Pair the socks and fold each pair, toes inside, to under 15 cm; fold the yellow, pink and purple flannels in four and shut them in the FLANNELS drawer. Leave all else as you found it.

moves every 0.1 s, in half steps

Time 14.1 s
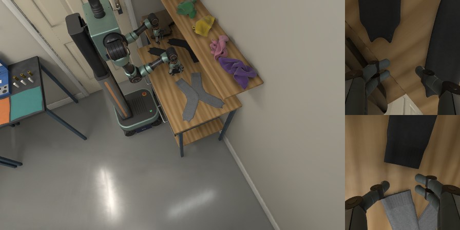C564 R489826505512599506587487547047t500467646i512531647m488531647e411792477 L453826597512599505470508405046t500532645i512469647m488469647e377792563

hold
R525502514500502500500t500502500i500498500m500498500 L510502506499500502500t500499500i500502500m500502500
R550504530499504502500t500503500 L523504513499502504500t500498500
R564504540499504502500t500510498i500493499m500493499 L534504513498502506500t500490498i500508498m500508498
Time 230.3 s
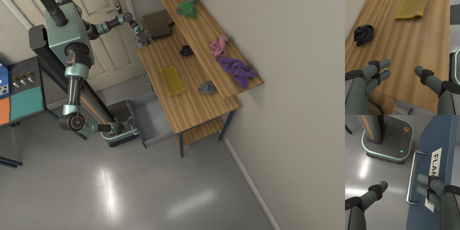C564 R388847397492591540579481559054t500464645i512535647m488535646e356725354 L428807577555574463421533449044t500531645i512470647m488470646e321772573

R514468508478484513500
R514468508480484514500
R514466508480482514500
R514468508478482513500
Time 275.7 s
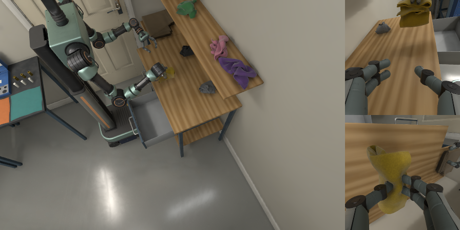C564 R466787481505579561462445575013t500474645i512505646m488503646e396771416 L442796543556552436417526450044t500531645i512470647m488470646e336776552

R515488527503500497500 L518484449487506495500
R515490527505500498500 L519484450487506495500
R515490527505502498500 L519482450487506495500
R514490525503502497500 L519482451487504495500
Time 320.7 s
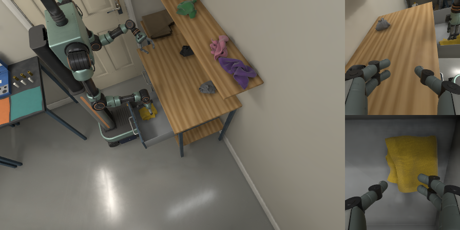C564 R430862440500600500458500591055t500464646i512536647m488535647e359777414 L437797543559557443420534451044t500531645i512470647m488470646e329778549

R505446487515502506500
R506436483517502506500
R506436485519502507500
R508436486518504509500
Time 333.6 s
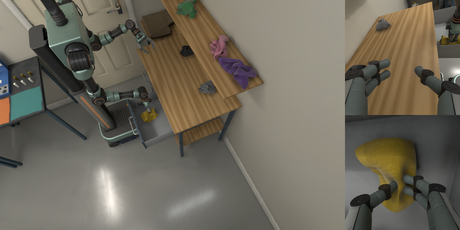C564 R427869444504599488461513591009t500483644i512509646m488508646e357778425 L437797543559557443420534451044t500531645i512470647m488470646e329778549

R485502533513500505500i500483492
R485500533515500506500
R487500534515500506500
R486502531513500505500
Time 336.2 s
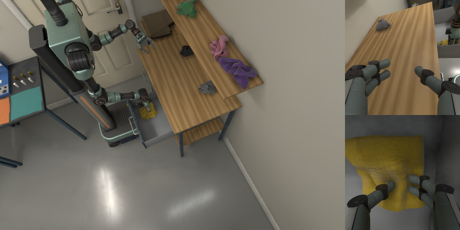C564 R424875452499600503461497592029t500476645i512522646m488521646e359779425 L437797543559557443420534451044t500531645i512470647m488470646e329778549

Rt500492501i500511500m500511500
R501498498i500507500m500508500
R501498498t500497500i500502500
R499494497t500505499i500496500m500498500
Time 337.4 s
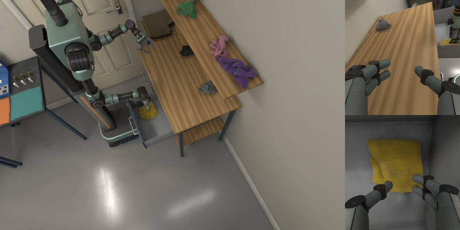C564 R425862449498600506461493592036t500473645i512526647m488526646e356778419 L437797543559557443420534451044t500531645i512470647m488470646e329778549

R508480484507502503500m500501500
R517460466515502506500
R524452456519502507500
R523452457519502507500
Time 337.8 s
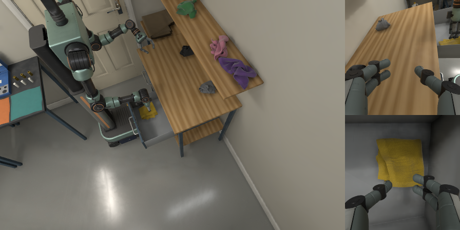C564 R428856444495599515462484591038t500472645i512527647m488527647e360776408 L437797543559557443420534451044t500531645i512470647m488470646e329778549

R524452456518502509500
R523452457516502508500
R522452459517502506500
R521454463517502506500
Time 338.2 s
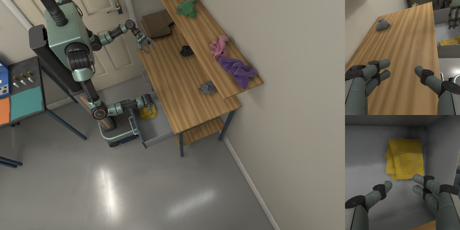C564 R433845435489596527465471589038t500472645i512527647m488527647e367769392 L437797543559557443420534451044t500531645i512470647m488470646e329778549

R511472476511502504500
R504488491
hold
hold
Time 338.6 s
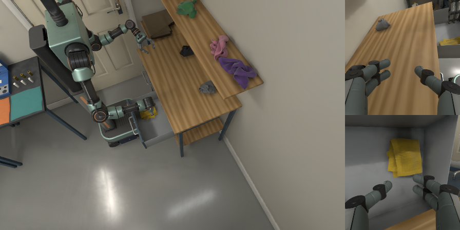C564 R435842432488594532466466588038t500472645i512527647m488527647e370766387 L437797543559557443420534451044t500531645i512470647m488470646e329778549

hold
hold
R497500501
hold
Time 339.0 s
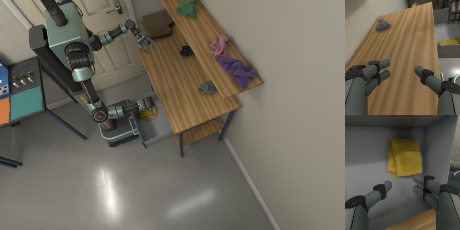C564 R435842432488594532466466588038t500472645i512527647m488527647e370766387 L437797543559557443420534451044t500531645i512470647m488470646e329778549

hold
hold
R488524508493498497500t500499500i500501500m500501500
R480550518483498494500
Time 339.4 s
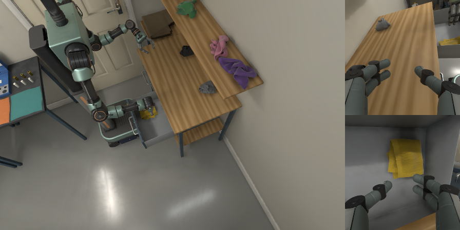C564 R434846433489595528465469589038t500472645i512527647m488527647e369767389 L437797543559558443420534451044t500531645i512470647m488470646e329778549

R475560525480498490500
R476558523478496489500
R474560522478496491500
R477558521479498492500
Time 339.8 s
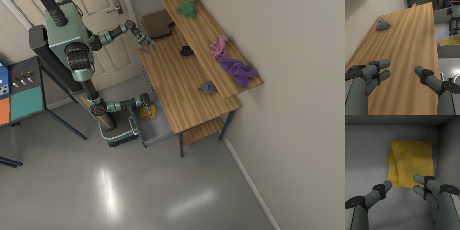C564 R429859438494599513461485591039t500471645i512528647m488528647e362774403 L437797543559557443420534451044t500531645i512470647m488470646e329778549

R483548515486498492500
R489538511490496494500
R493530506491496496500
R493528506491496496500
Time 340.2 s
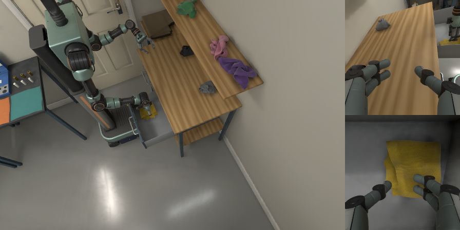C564 R427867440498600505459494591039t500471645i512528647m488528647e359777412 L437797543559557443420534451044t500531645i512470647m488470646e329778549

R493528508491498496500
R491530507491498496500
R494524504
R498518499
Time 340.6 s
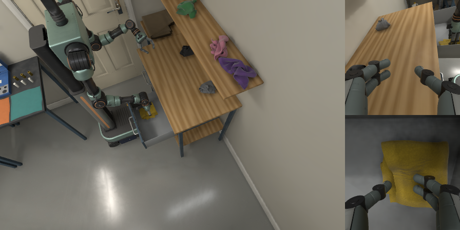C564 R426873441500600500458500591039t500471645i512528647m488528647e359778418 L437797543559557443420534451044t500531645i512470647m488470646e329778549

R500516500
R498516499
R498516499
R498516499
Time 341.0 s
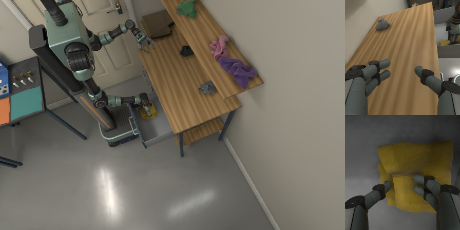C564 R426876441500600501458499591039t500471645i512527646m488528646e361778419 L437797543559557443420534451044t500531645i512470647m488470646e329778549

R498512499i500502501
R499510497498500499500
Rm500501501
Ri500504502
Rt500504500i500499502m500497501
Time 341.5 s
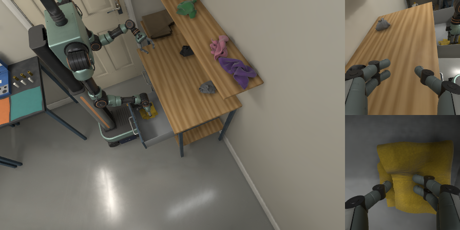C564 R426876441499600501457499590038t500471645i512526646m488527646e361778419 L437797543559557443420534451044t500531645i512470647m488470646e329778549

Rt500505500i500497501m500496501
Rt500505500
Rt500505500i500497501m500495500
Rt500505500i500497501m500495500
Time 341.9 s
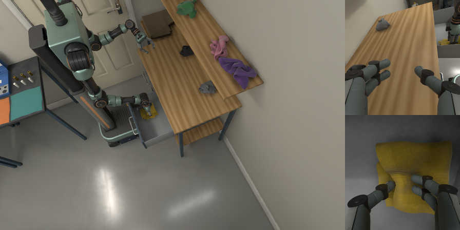C564 R426876442499600501457499590029t500478645i512523646m488524646e361778419 L437797544559557443420534451044t500531645i512470647m488470646e329778549

Rt500505500i500497501
Rt500505500i500497501m500496500
Rt500505500i500497501m500496500
Rt500505500i500497501
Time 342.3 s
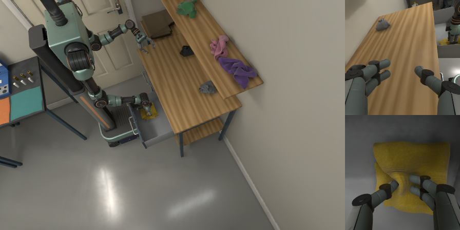C564 R426876442500600501457499590019t500484645i512519645m488520646e361778419 L437797544559557443420534451044t500531645i512470647m488470646e329778549

Rt500505500i500497501m500496501
Rt500505500
Rt500505500i500498501m500496501
Rt500505500i500498501m500496500
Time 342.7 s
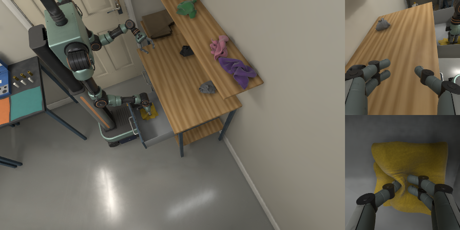C564 R426876442500600501457499590010t500489646i512516645m488516646e361778419 L437797544559557443420534451044t500531645i512470647m488470646e329778549

Rt500505500i500498501m500495500
Rt500506500i500498501
Rt500506499i500497501m500501500
Rt500507499i500502501m500501500
Rt500506497i500498500m500496499
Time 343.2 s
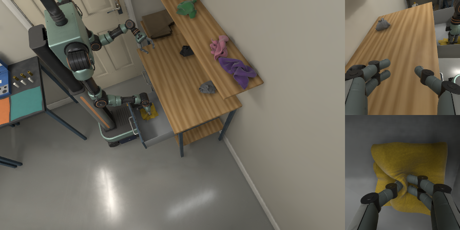C564 R426876441500600501457499590005t500494646i512516646m488516646e361778419 L437797543559557443420534451044t500531645i512470647m488470646e329778549

Rt500513493i500491497m500489497
Rt500520488i500485495m500482494
Rt500520487i500484494m500481493
hold
Rt500519488m500483493
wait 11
R496500494
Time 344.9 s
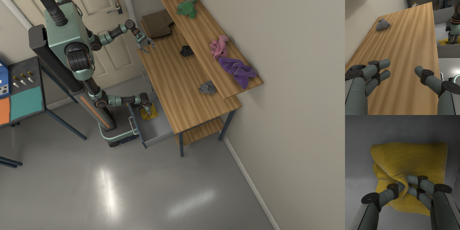C564 R426876442500600501457499590001t500497644i512515645m488514646e361778419 L437797543559557443420534451044t500531645i512470647m488470646e329778549

R496492494
R496486494
R498480495
R497478497
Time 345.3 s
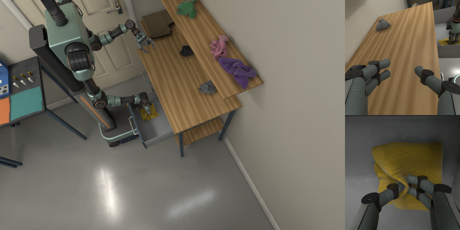C564 R426873441500600500457500590000t500497644i512515645m488514646e360778418 L437797543559557443420534451044t500531645i512470647m488470646e329778549

R496476499
R501470498497500497500
R501464496494500498500
R501460496494500498500
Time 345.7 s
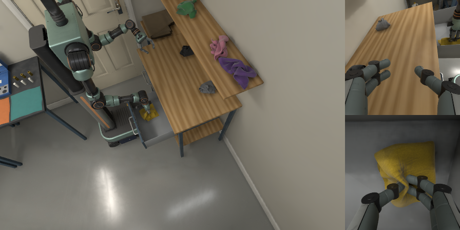C564 R426867440501600498457502590000t500497644i512514645m488514646e357777417 L437797543559557443420534451044t500531645i512470647m488470646e329778549

R502460494494500498500
R502460494494500498500
R503460493493500497500
R511464478485502494500
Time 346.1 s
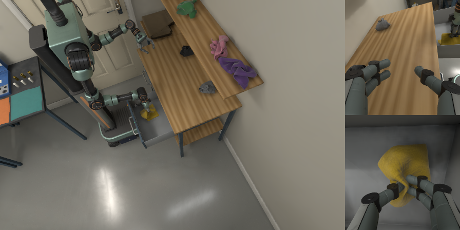C564 R427859439503600494457507590000t500497644i512514645m488514646e355777416 L437797543559557443420534451044t500531645i512470647m488470646e329778549

R517468462478502491500
R521470452474502490500
R521470452474504490500
R521470452473504487500
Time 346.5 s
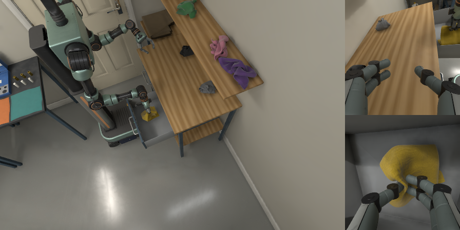C564 R432853430509597477460525588000t500497644i512514645m488513646e354777415 L437797543559557443420534451044t500531645i512470647m488470646e329778549

R521474452473502487500
R519486450473502487500m500484494
R522498448475502488500
R521504446475502488500
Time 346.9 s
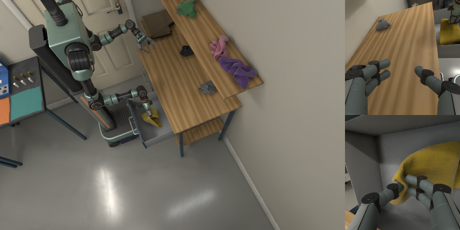C564 R436849419517590459465544582000t500497644i512514645m488513645e355777415 L437797543559557443420534451044t500531645i512470647m488470646e329778549

R522504444473502487500
R521504446472502489500
R521504446474502490500
R522504444475502488500
